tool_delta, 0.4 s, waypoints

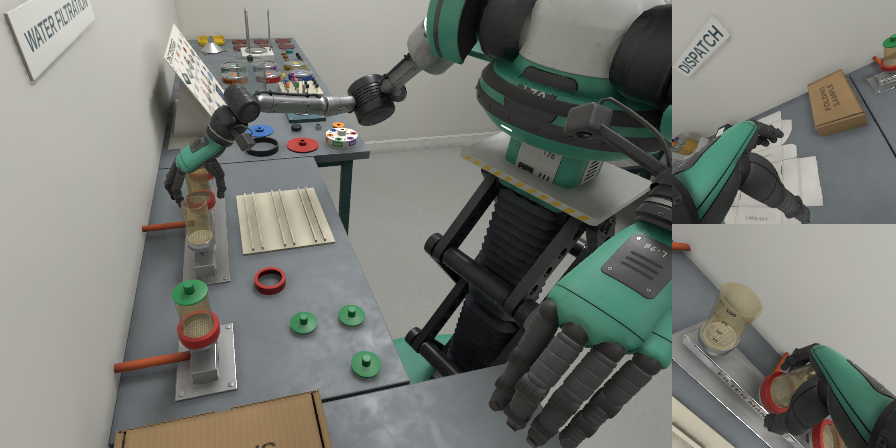R -272 494 746, -5 100 8, -92 -2 -40, 66, tips 15 6 125, 21 87 126, 3 87 125, -12 88 122, -28 88 109. L 191 298 207, -1 100 -1, 82 1 57, 96, tips 15 12 123, 21 -106 124, 4 -106 125, -13 -107 122, -28 -104 102. Camera 585, 2 60 80, 100 -3 0

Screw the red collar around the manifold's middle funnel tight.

R497498500491502406501t500500500m500500500r500500500l500501500 L500500500
